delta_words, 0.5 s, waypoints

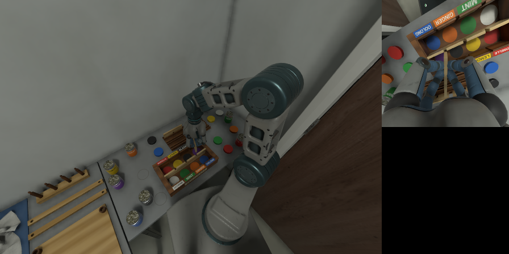R 20 630 420, 3 100 -5, -84 5 54, 11, tips 0 -14 156, 16 0 156, 0 16 157, -14 0 157. Base. Camera 759, 0 77 64, 100 0 0

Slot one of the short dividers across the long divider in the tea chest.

R right 22 up 4 near 43 tipnear 2 ccw 20 close 11t500510495i485500492m500485492r515500491 B500500500
